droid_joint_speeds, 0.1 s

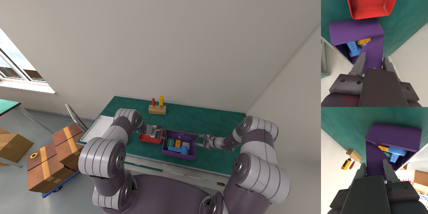R joints 20 37 40 92 91 45 -27, 475 -171 166, 39 61 -69, -87 0 -49, 50. L joints 4 17 74 69 98 40 -14, 476 76 165, 39 -61 -69, 87 0 48, 51. Torso joints 805. Base. Head 12 44. Camera 24 16 905, 70 14 -70, 20 -98 0

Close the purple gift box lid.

[0.00, 0.00, 0.00, 0.00, 0.00, 0.00, 0.00, 0.47, -0.01, -0.01, 0.01, 0.01, 0.02, 0.00, -0.01, 0.46, 0.000, 0.000, 0.000, 0.00, 0.00, 0.00]
